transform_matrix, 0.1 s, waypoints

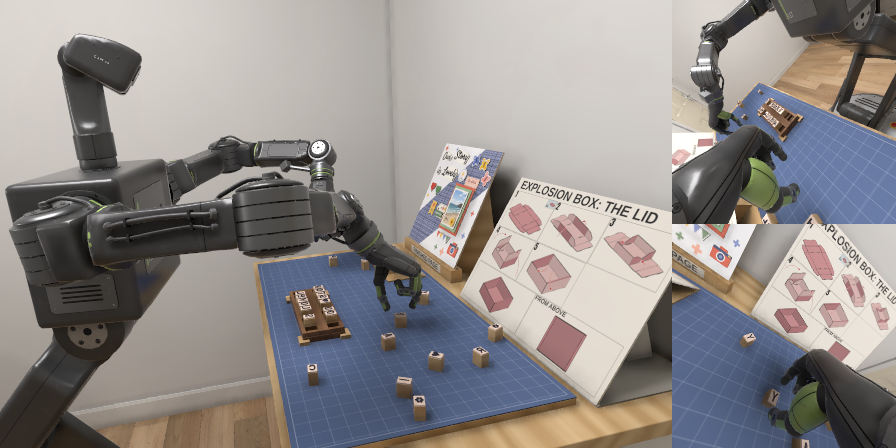R 552 -28 64, -1 0 -100, 100 -1 -1, 22, tips 15 21 125, 15 72 126, 6 44 74, -10 40 66, -22 39 60. L 408 308 126, 0 -1 -100, 18 98 -1, 22, tips 15 -21 124, 15 -73 126, 7 -44 74, -10 -41 66, -21 -39 59. Base. Camera 386 -859 456, 6 96 -26, 99 -8 -7
right matrix: 0.010 1.000 -0.008 0.552 1.000 -0.010 -0.004 -0.028 -0.004 -0.008 -1.000 0.064; gripper: 0.022; thumb: 0.015 0.021 0.125; index: 0.015 0.072 0.126; middle: 0.006 0.044 0.074; ring: -0.010 0.040 0.066; little: -0.022 0.039 0.060
left matrix: -0.984 0.177 -0.001 0.408 0.177 0.984 -0.005 0.308 0.000 -0.005 -1.000 0.126; gripper: 0.022; thumb: 0.015 -0.021 0.124; index: 0.015 -0.073 0.126; middle: 0.007 -0.044 0.074; ring: -0.010 -0.041 0.066; little: -0.021 -0.039 0.059
base: 0.000 0.000 0.000

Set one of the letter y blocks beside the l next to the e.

right matrix: 0.011 1.000 -0.007 0.552 1.000 -0.011 -0.004 -0.028 -0.004 -0.007 -1.000 0.054; gripper: 0.014; thumb: 0.015 0.027 0.125; index: 0.015 0.067 0.126; middle: 0.007 0.044 0.073; little: -0.021 0.039 0.059
left thumb: 0.015 -0.021 0.125; index: 0.015 -0.073 0.125; ring: -0.010 -0.040 0.065; little: -0.021 -0.040 0.059
